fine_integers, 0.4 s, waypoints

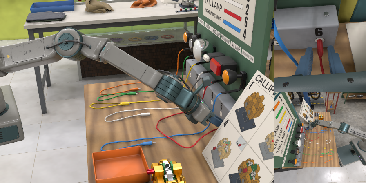R 754 -504 56, 74 -22 -63, -26 -97 3, 26. Camera 128 -1277 639, 36 83 -43, 91 -41 -3
75372,-50350,5624,26990,-3369,12744,2630

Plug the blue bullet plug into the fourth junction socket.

66311,-48007,10091,27019,-3418,12726,2630
